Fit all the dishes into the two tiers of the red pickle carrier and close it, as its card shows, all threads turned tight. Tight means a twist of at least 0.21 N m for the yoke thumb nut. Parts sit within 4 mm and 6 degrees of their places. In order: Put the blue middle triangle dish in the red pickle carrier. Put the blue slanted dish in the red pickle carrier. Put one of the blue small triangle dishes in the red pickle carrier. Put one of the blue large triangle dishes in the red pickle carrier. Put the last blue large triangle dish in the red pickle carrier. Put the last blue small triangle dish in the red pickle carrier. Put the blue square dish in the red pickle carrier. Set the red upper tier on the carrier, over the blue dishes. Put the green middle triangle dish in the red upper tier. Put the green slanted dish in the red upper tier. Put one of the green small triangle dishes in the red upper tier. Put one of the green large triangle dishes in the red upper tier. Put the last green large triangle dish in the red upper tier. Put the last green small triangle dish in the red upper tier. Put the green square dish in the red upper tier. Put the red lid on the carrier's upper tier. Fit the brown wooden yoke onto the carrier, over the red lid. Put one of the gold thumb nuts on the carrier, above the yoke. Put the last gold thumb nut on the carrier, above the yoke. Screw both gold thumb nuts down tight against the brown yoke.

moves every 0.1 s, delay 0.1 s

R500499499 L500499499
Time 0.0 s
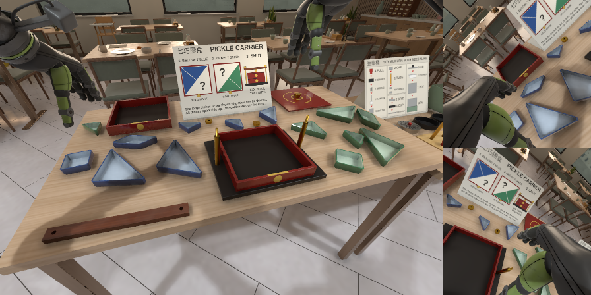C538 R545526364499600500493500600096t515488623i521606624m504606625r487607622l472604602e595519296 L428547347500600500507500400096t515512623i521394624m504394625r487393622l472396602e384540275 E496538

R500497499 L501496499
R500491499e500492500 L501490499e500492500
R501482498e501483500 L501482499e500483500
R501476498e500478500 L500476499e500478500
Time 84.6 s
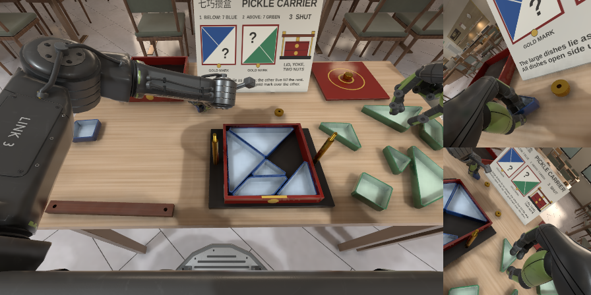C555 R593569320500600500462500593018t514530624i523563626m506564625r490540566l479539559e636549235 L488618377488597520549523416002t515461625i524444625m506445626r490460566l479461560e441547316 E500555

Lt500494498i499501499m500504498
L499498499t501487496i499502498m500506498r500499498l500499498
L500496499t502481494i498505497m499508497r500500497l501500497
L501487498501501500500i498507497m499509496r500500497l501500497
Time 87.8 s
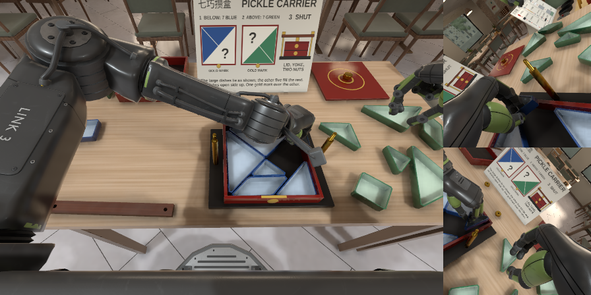C555 R593569320500600500462500593018t514530624i523563626m506564625r490540566l479539559e635549236 L551604329518597517425525438000t515459624i524444625m506446626r490457556l478458551e450540316 E500555

L499514499500501500500
L500513501t500485494
L500511502
L500508503e505504500
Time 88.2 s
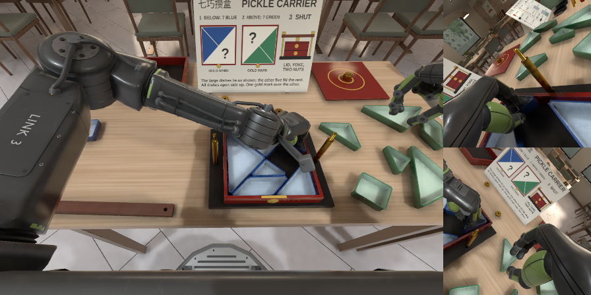C555 R593569320500600500462500593018t514530624i523563626m506564625r490540566l479539559e635549235 L550610330519597516424525440000t515459624i524444625m506446626r490457556l478458551e449545317 E500555

L500507503
L500505501
L500504500
L499501500
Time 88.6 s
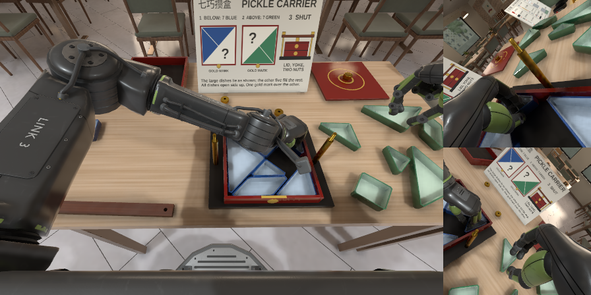C555 R593570320500600500462500593018t514530624i523563626m506564625r490540566l479539559e635549235 L551614331519597516424525440000t515459624i524445625m506446626r490457556l478458551e450548317 E500555

hold
L499499499
hold
hold
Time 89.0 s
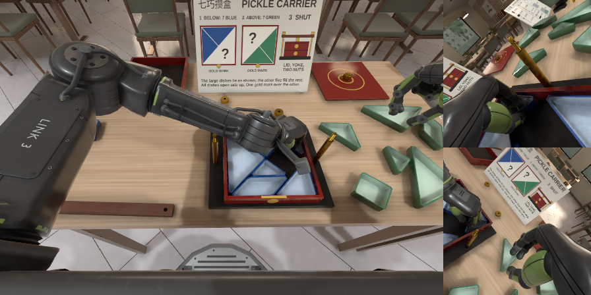C555 R593570320500600500462500593018t514530624i523563626m506564625r490540566l479539559e635549235 L551615331519597516424525440000t515459624i524445625m506446625r490457556l478458551e450548317 E500555

hold
Lt500492498i499504499m499505498
Lt500499500i500501500m500501500
Lt500502500i500498500m500498500
Lt500504500i500496500m500496500
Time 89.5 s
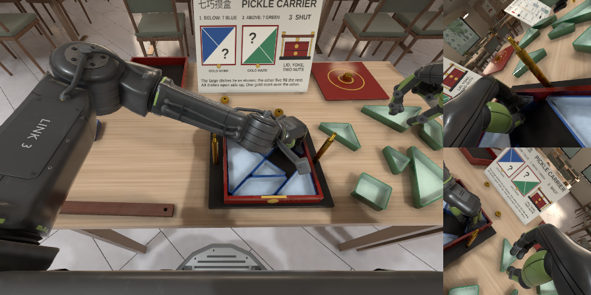C555 R593570320500600500462500593018t514530624i523563626m506564625r490540566l479539559e635549235 L551614331519597516424525440000t515460625i524444626m506446626r490457556l478458551e450548317 E500555

Lt500509499i500491499m500490499r500501502l500501501
Lt500509500i500492500r500503503l501503503
L499499499t500506500i500497500m500495500r500501505l500501504
Lt500502500r500501504l500501503
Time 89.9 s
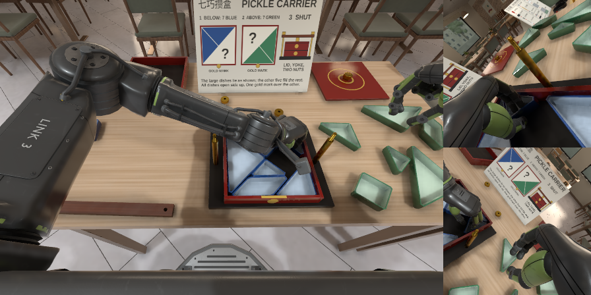C555 R593570320500600500462500593018t514530624i523563626m506564625r490540566l479539559e635549235 L551615331519597516424525440016t515468624i524436625m506437625r490458558l478459552e450548317 E500555

L498493499m500501500l501501505
L495482500500501500500r500500502
L488472501500502501500r500500502l501500504
L479467502499503502500r500500502l500500502e481465496
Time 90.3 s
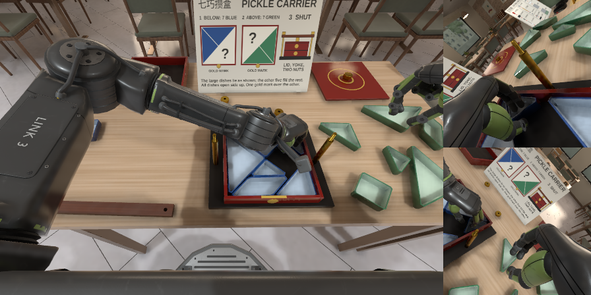C555 R593570320500600500462500593018t514530624i523563626m506564625r490540566l479539559e635549235 L550611331519597516424525440018t515470624i524437625m506437625r490459562l479461558e449546316 E500555

L468467504498504502500r500500502e472462493
L459471506498505503500r500500502e464463489
L453476507497505503500e461466485
L450480507497505503500r500501501e461469482
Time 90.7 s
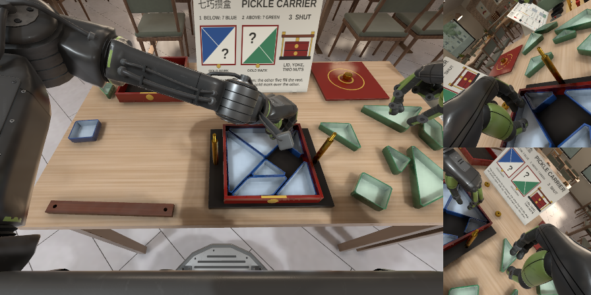C555 R593569320500600500462500593018t514530624i523563626m506564625r490540566l479539559e635549235 L537598333516598513419521445018t515470624i524437625m506437625r490459565l479461560e437531314 E500555

L449484507498506504500e464470479
L448488507498506504500r500500501e466473477
L448490507497505504500e465484478
L447491508497505504500e459500480
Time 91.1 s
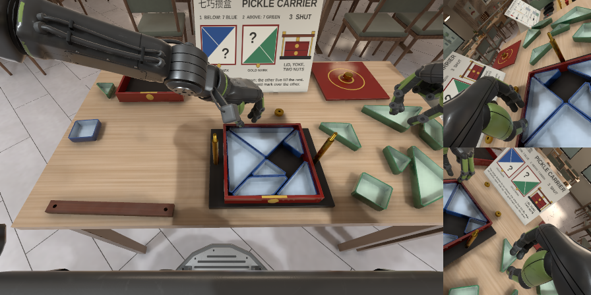C555 R593569320500600500462500593018t514530624i523563626m506564625r490540566l479539559e636549235 L515591336512599509414515451018t515470624i524437625m506437625r490460566l479461560e420518305 E500555

L446494508498506504500e457515482
L447496507498506504500e459522483
L447497506498506505500e463522482
L447497507498506505500e469520482
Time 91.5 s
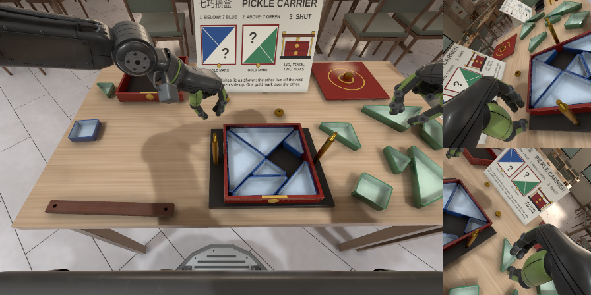C555 R594569320500600500462500593018t514530624i523563626m506564625r490540566l479539559e636549235 L493588340507600504410508457018t515470624i524437625m506437625r490460566l479461560e401522296 E500555

L447498507498506504500e474518482
L447499507498506504500e477516482
L447500507498506505500e482512484
L447502507499506505500e486509486
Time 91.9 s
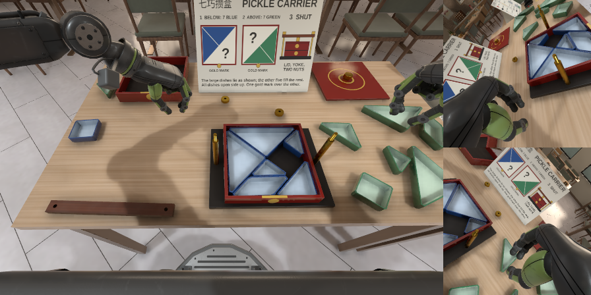C555 R594569320500600500462500593018t514530624i523563626m506564625r490540566l479539559e636549235 L472588343502600502407503464018t515470624i524437625m506437625r490460566l479461560e389530288 E500555

L447503508499506504500
L448504507499506504500
L448505507499506505500
L448506507499505505500e495504494
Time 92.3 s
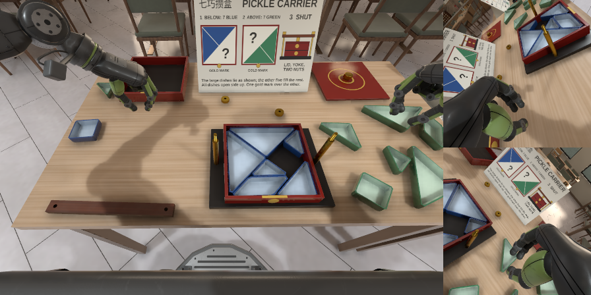C555 R594569320500600500462500593018t514530624i523563626m506564625r490540566l479539559e636549235 L446589347495600499404495474018t515470624i524437625m506437625r490460566l479461560e383535282 E500555

L448509507499505505500e497502496
L449510507499506505500
L451514506499506505500
L453518506500505505500
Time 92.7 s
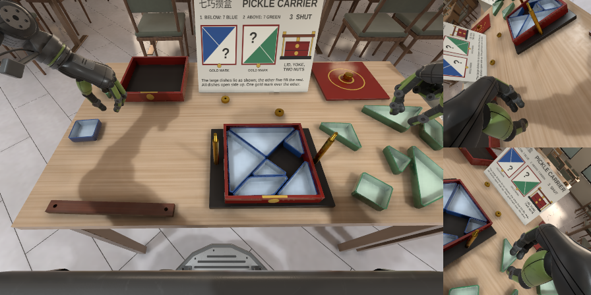C555 R594569320500600500462500593018t514530624i523563626m506564625r490540566l479539559e636549235 L423593350488599498402488482018t515470624i524437625m506437625r490460566l479461560e381538280 E500555

L459522505500505505500
L468525504499504504500
L480524502e503506505
L489521501500501502500
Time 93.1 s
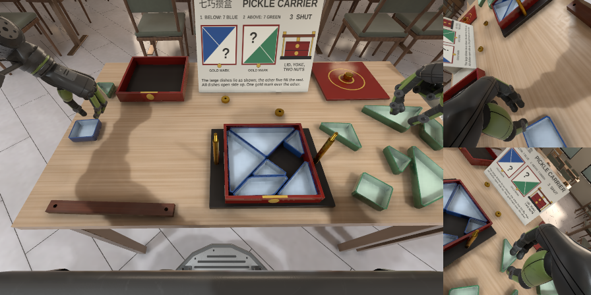C555 R594569320500600500462500593018t514530624i523563626m506564625r490540566l479539559e636549235 L405602353483598498402482490018t515470624i524437625m506437625r490460566l479461560e382542281 E500555

L495513500
L499506499
hold
hold
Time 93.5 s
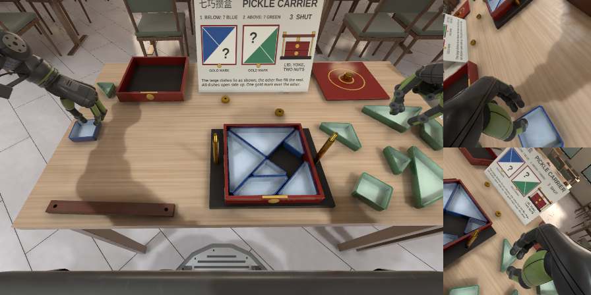C555 R594569320500600500462500593018t514530624i523563626m506564625r490540566l479539559e636549235 L402609353481598498402481491018t515470624i524437625m506437625r490460566l479461560e382544283 E500555

hold
hold
hold
L501499499
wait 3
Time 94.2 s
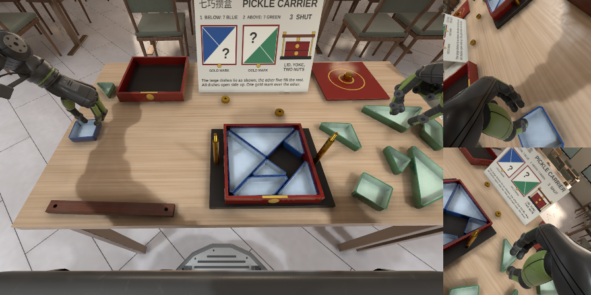C555 R594569320500600500462500593018t514530624i523563626m506564625r490540566l479539559e636549235 L403609353481598499402481490018t515470624i524437625m506437625r490460566l479461560e382544283 E500555

L500508499500501500500
L499517499
L499518499
L500514500
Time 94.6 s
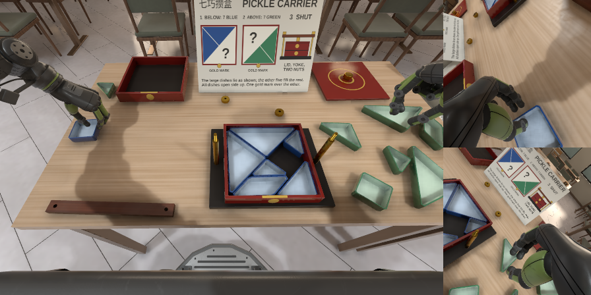C555 R594569320500600500462500593018t514530624i523563626m506564625r490540566l479539559e636549235 L402614353481598498402481491018t515470624i524437625m506437625r490460566l479461560e382546283 E500555

L500507499
L500501499
hold
hold
Lt500495500i500504500m500505500
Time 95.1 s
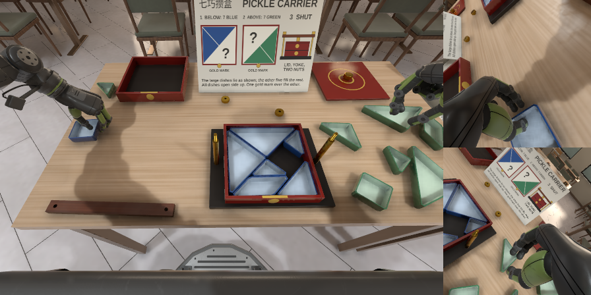C555 R594569320500600500462500593018t514530624i523563626m506564625r490540566l479539559e636549235 L402617353481598499402481491018t515470624i524437625m506437625r490460566l479461560e383548284 E500555

hold
Lt500495500i500504500m500505500
Lt500495500i500505500m500505500
Lt500495500m500505500
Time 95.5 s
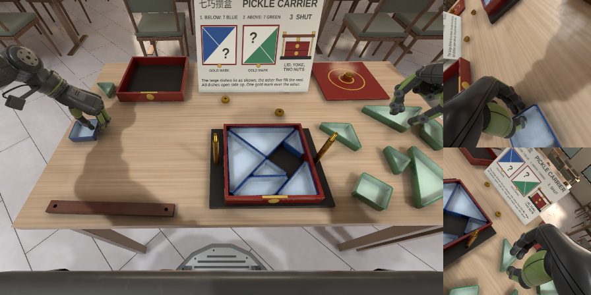C555 R594569320500600500462500593018t514530624i523563626m506564625r490540566l479539559e636549235 L402617353481598499402481491008t515465624i524441625m506442625r490460566l479461560e383548284 E500555

Lt500495500i500505500m500505500
Lt500495500i500505500m500501500
Lt500498499m500501499
Lt500492497i499502499m500504498r500500499l500500499
